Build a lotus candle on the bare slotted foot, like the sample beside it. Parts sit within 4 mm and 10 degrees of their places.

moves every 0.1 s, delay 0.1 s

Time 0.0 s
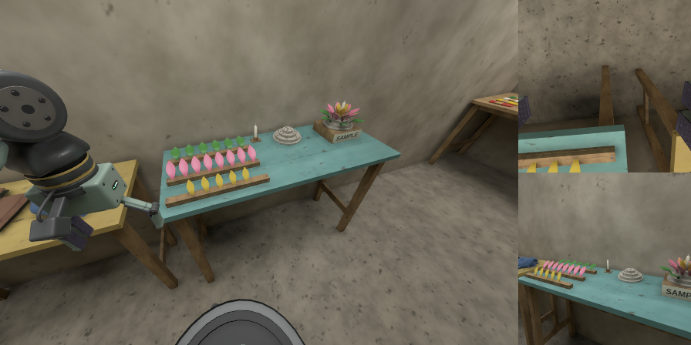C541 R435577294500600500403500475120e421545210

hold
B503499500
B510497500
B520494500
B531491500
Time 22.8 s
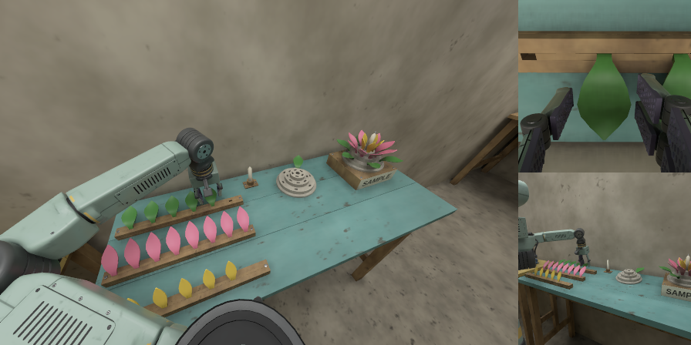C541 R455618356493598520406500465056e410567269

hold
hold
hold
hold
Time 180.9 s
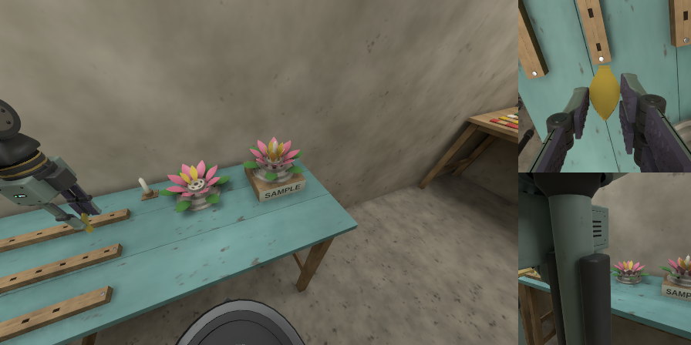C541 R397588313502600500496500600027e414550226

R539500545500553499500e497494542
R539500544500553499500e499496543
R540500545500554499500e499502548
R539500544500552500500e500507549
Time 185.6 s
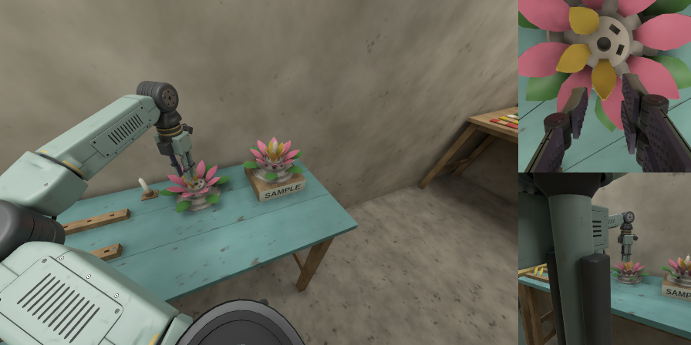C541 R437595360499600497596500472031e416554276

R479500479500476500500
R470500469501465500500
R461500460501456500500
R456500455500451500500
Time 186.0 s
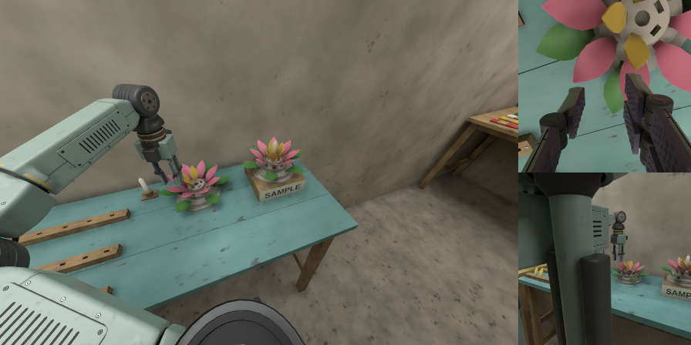C541 R427595350500600498599500511036e413553266

R455500453500448500500
R454500452500447500500
R454500453500447500500
R454500453500447500500e505495455
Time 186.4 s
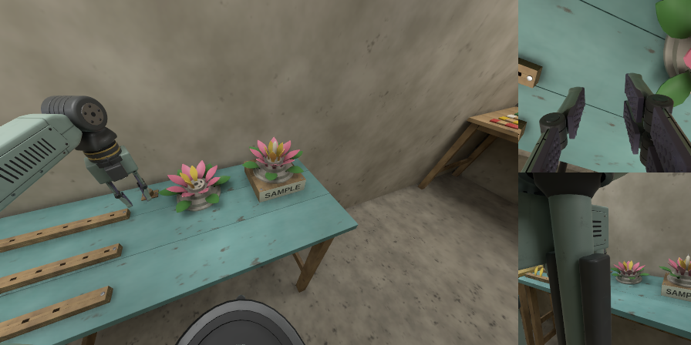C541 R409595330502600499566499575036e411550244

R453500452500446501500e507495458
R454500452499447500500
R455500453499447500500
R454500453499447501500
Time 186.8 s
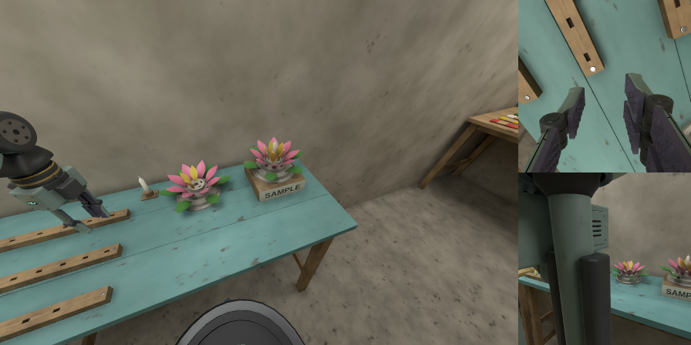C541 R390595311502600501497499600035e414548227

R454500453499447501500
R455500454499448501500e505505479
R454500453499448501500e503510482
R454500453500447500500
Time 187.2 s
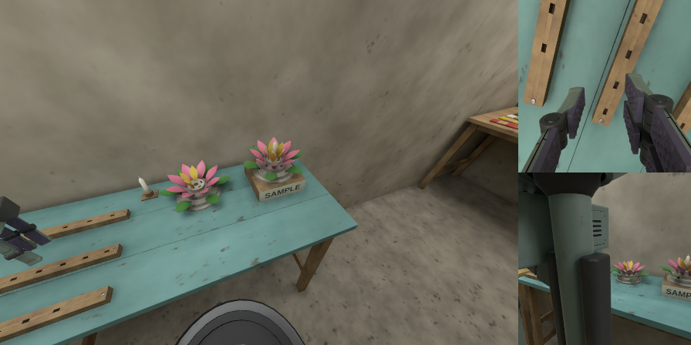C541 R371595291501600501429500570036e418546216

R455500454499448500500
R455500454499448501500
R458504457499452501500
R464510463499458501500
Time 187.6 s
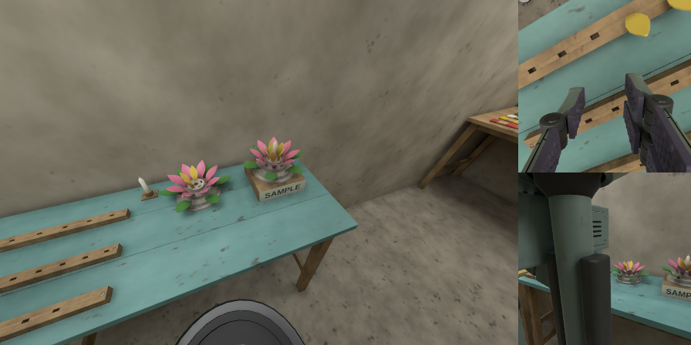C541 R353595272500600501400500504036e419547212

R474520473499469500500
R483527484499481500500
R493529494500492501500
R497528499500497501500
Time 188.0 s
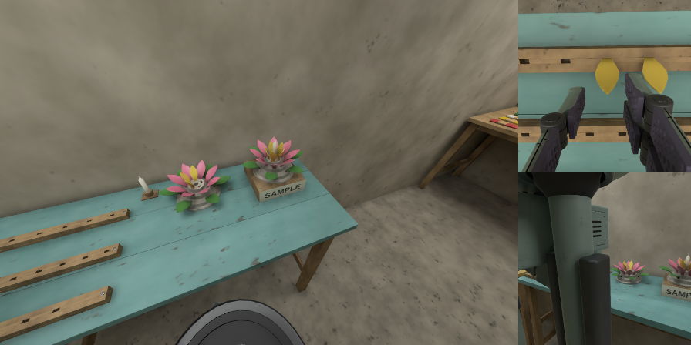C541 R343604262501600500406501465036e418550212

R500524500
R500518501
R501512500
R500507500
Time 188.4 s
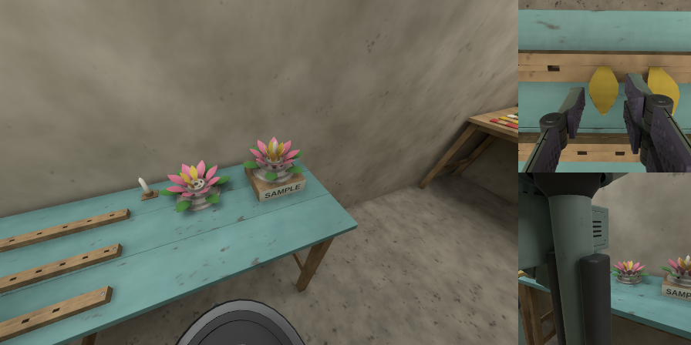C541 R343613262500600500407500464036e417554211

hold
hold
hold
R500500500500500500491
hold
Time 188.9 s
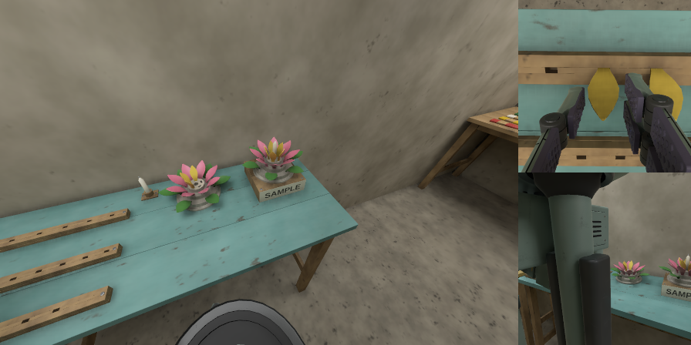C541 R343614262500600500407500464036e417555210

hold
hold
R500499500
R500495500
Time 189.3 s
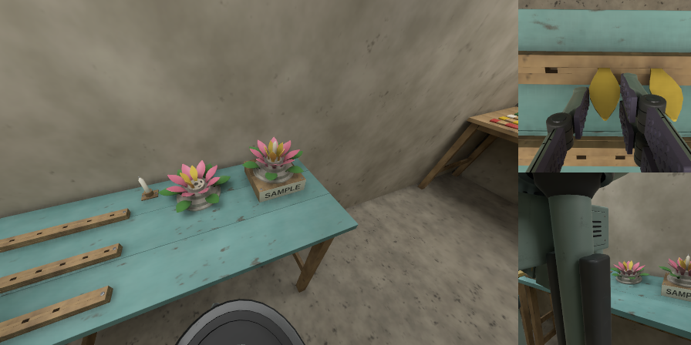C541 R343614262500600500407500464028e417555210

R500489500
R501478500
R501468501
R505460505500503500500
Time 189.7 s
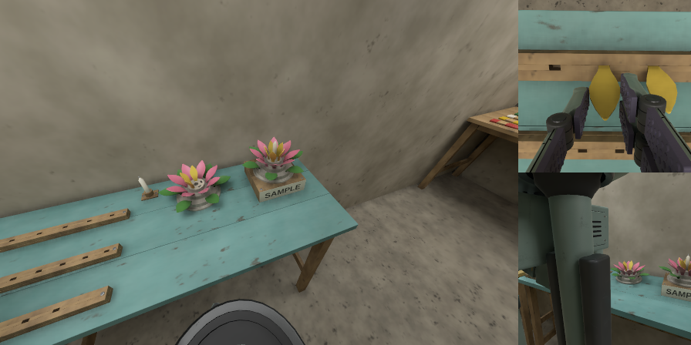C541 R343609262500600500407500464028e418553211

R510456511500508500500
R521458520500515500500e503488504
R530463529500521500500e502495501
R538474537500526500500e501497501
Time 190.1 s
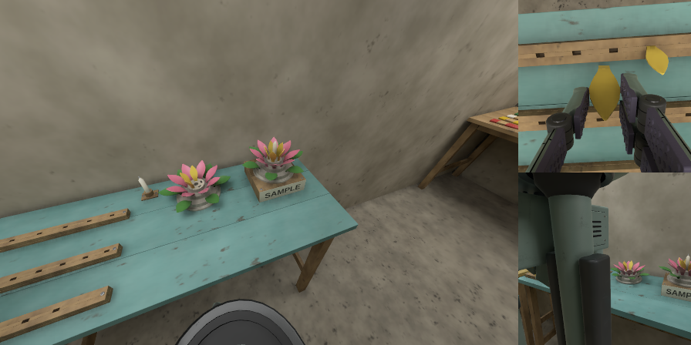C541 R347592266500600501403500475028e419546213

R544483543500531499500e499500503
R546493544500532499500e497503505
R546498545501532499500
R547501546501533499500
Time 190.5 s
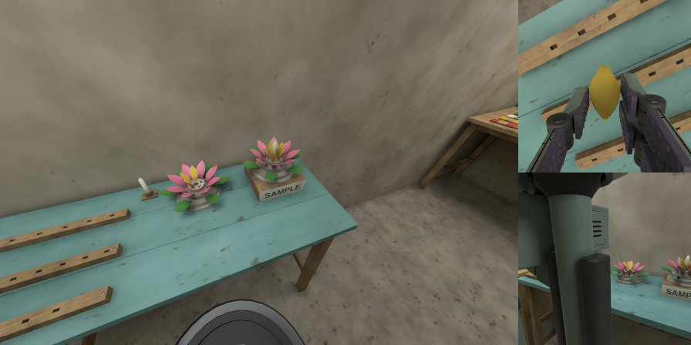C541 R364584282500600500401500515028e419545214

R547501546501533499500
R546501544500532499500
R546500544500532499500
R546500544501532499500
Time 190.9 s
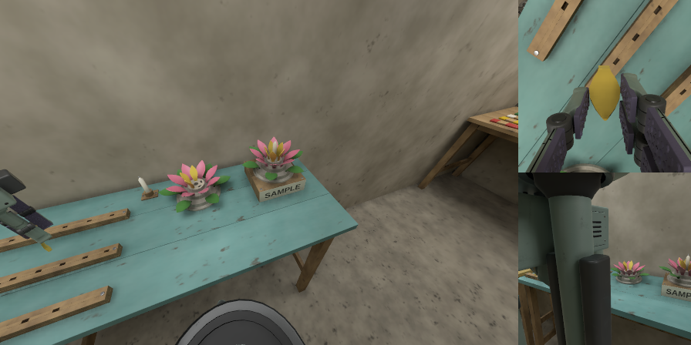C541 R383584301500600501419500558028e417546220

R546500544501531499500
R546500545501532499500
R546500545500532499500e492505541
R546501544500532499500
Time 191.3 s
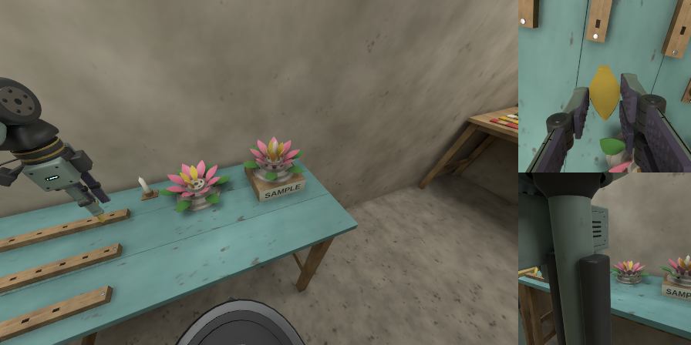C541 R402584320501600501453500588028e414546233

R546500545500532499500
R547500545501532499500
R546500545501532499500
R546501544500532499500
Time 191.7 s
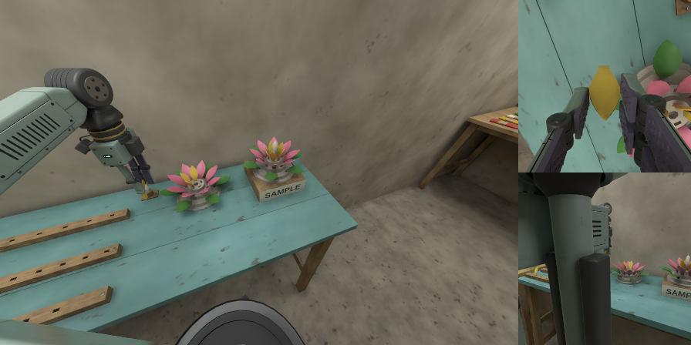C541 R421584338503600499497501600028e413547252

R545500543500531499500
R541500540500528499500
R536501535501525500500
R526506525501518500500
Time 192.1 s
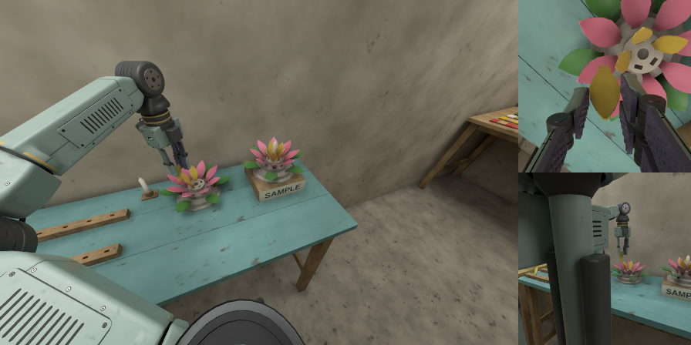C541 R439584356503600497540501592028e417548273

R517512516501512500500
R507520508
R502526502
R500527500
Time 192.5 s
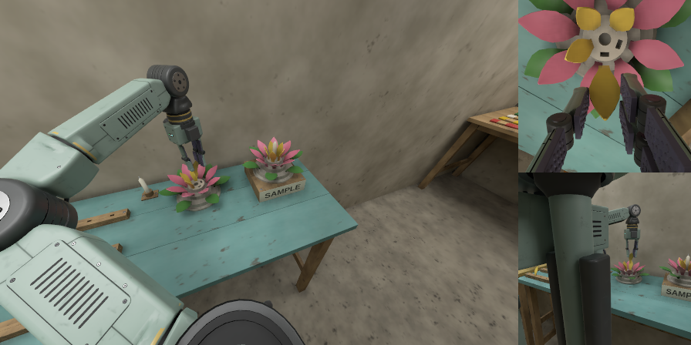C541 R447589363502600497557501582028e419550282

R500522499
R499515499
R499510500
Re498507500
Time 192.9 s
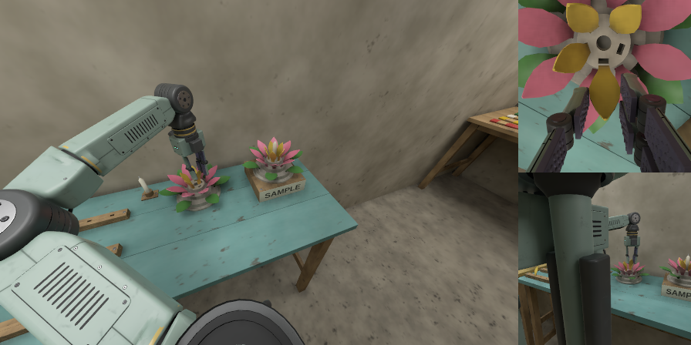C541 R447598363503600498556501583028e417555281

R500501500
hold
hold
R500502499501501500500
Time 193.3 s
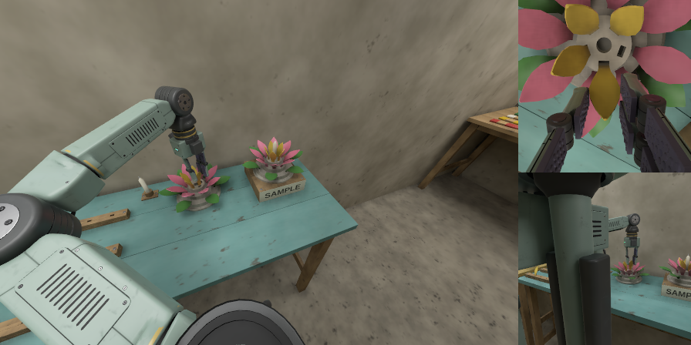C541 R447599363503600498556500583028e417556281

R499504499503502499500
R499505499
R499505500
R500506501
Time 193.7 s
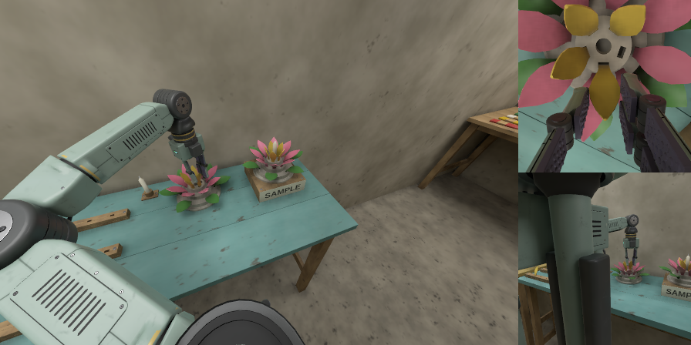C541 R447601363504600500558498582028e416558279

R500506500
hold
hold
hold
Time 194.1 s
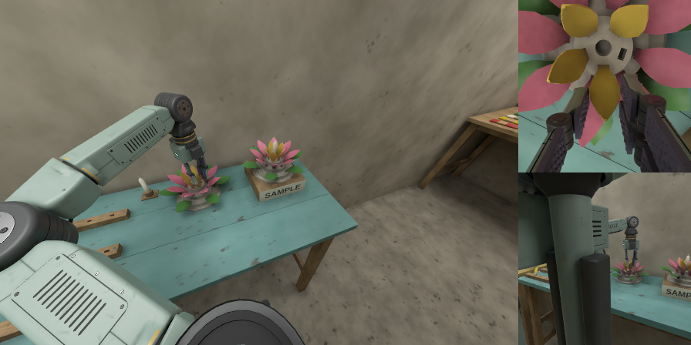C541 R447603363503600500558498582028e416559279

R500502500
R500505500
R500506500
R500505500
hold
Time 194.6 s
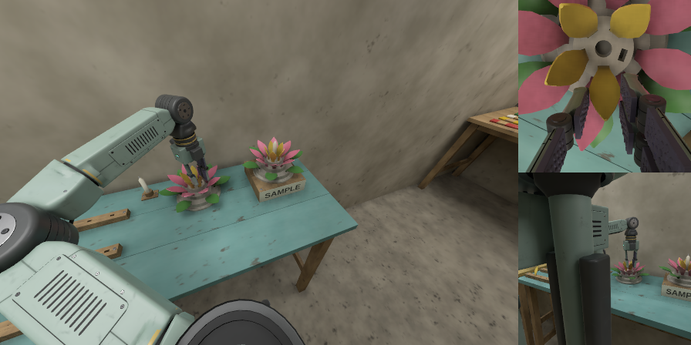C541 R447604363503600500558498582028e415559279

R499501500500500500503
hold
hold
R500496500
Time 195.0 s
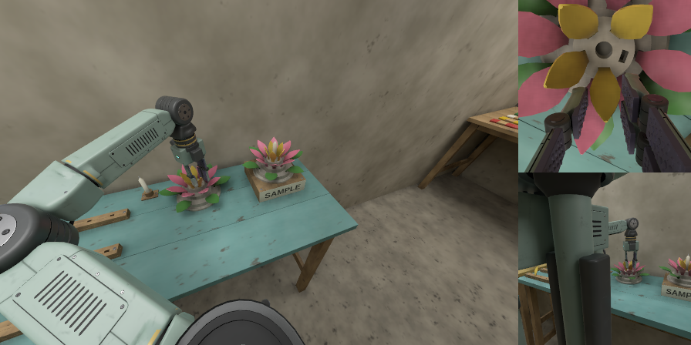C541 R447605363503600500558498582031e415560279

R501491500
R501482500
R500478500
R500480500
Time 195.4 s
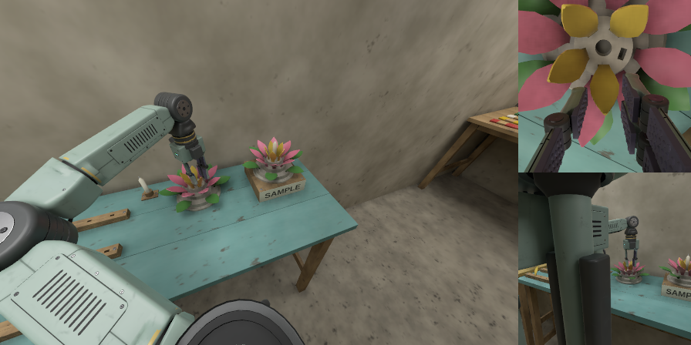C541 R447601363504600500558498582031e416558279

R499486500500499500500
R495493496500497500500
R489498491500493500505
R478500481500487501500
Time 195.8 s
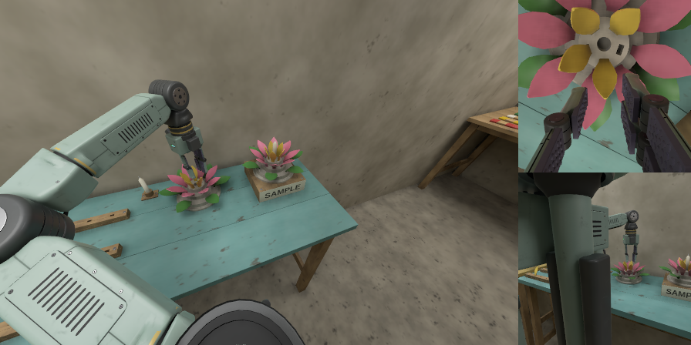C541 R446595363503600500556498583031e416555279

R469500472500481501500
R460500463500475500500
R455500459500472500500
R452500457499470500500
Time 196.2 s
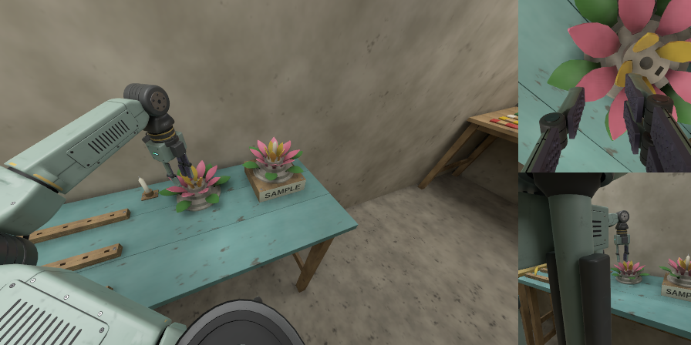C541 R435595352502600502534498594036e412554266

R453500458499470500500
R453500458499471500500e498501455
R453500458499471500500
R452500457499470500500
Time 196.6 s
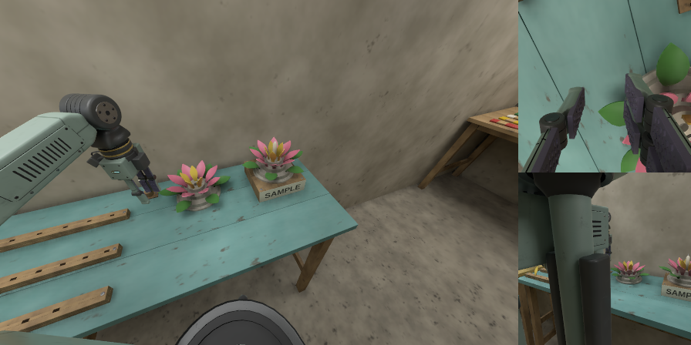C541 R415595334502600502492498600036e410553245

R452500457499470501500
R453500458499471501500
R453500458499471500500
R452500457499470500500
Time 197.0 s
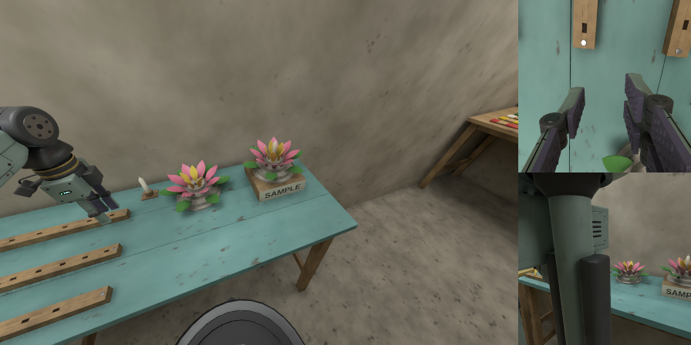C541 R396595317501600502452499588036e412553229

R452500457499471500500
R453500458499471501500e505501481
R453500458499471501500
R454500458500471501500
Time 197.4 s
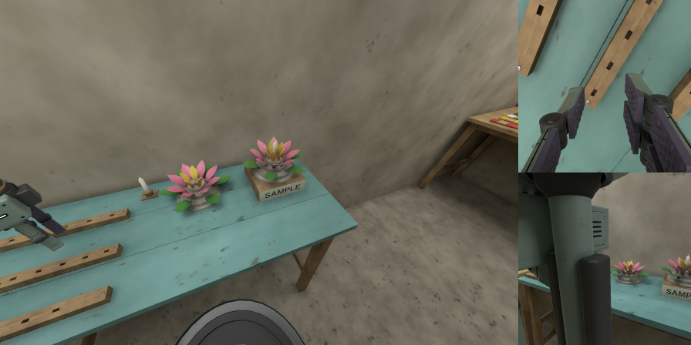C541 R376595299501600501420500560036e415552219

R453500457500470500500
R453500458499471500500
R452500457499471500500
R453500458499471501500
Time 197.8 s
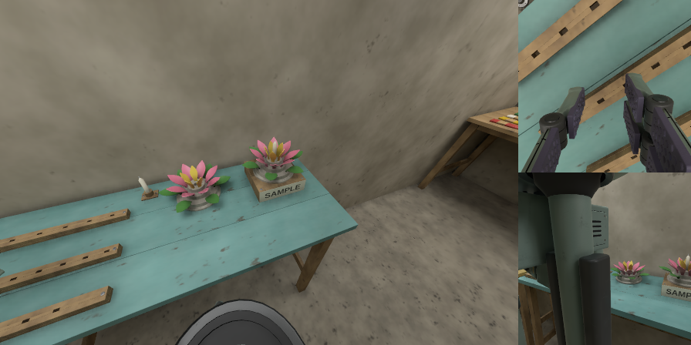C541 R357595281501600501402500521036e416553215

R454501459499471501500
R457504462499473501500
R464510468499478501500
R473520477499484501500
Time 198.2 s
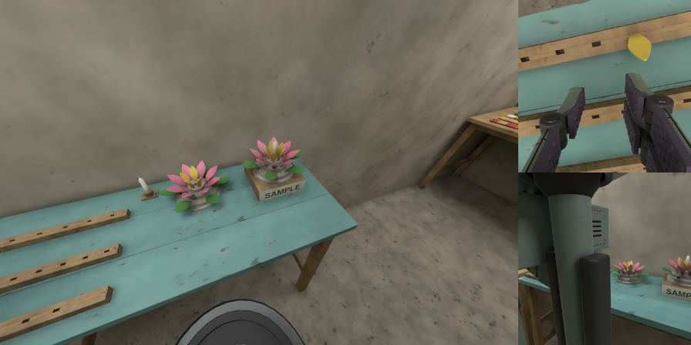C541 R338596264500600501402501481036e414553219

R483528486499490500500
R492531495500495500500
R497528500
R500524500
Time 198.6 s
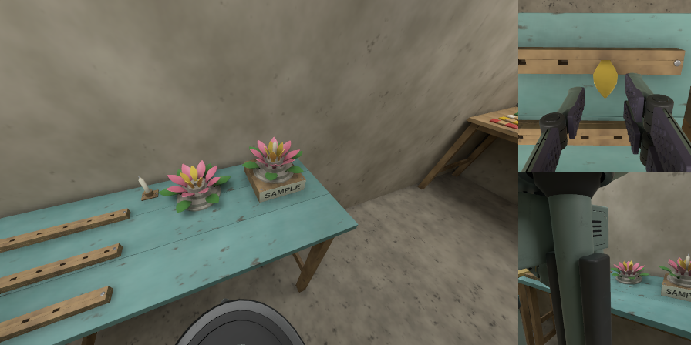C541 R330605257501600500407501464036e412559222

R500518501
R500513501
R500507501
R500503500
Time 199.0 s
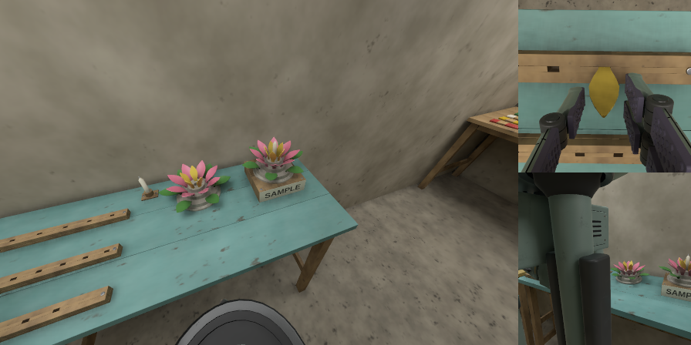C541 R330613257500600500407500464036e412562220

hold
hold
hold
R500500500500500500490
hold
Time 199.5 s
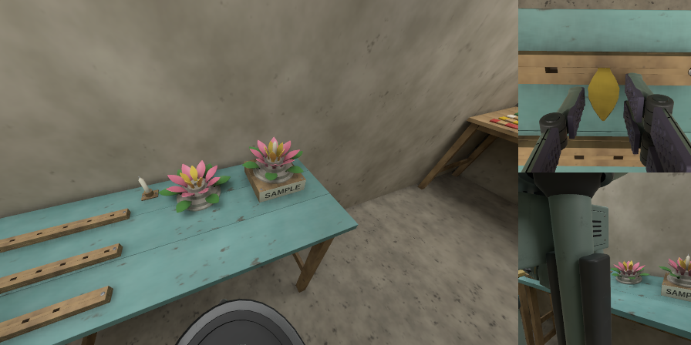C541 R330614257500600500407500464036e412563220

hold
hold
hold
hold
R500497500
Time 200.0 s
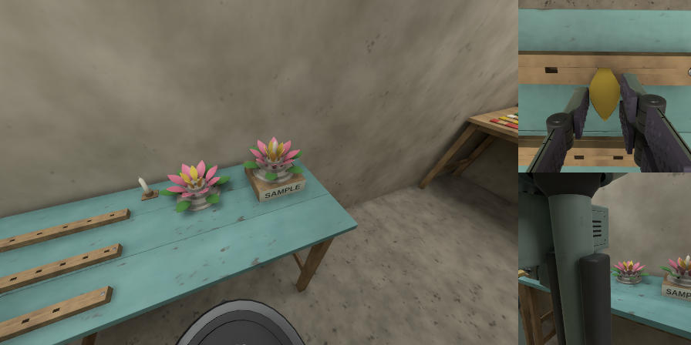C541 R330614257500600500407500464027e412563220

R500493500
R500484500
R500473500
R503463503500501500500
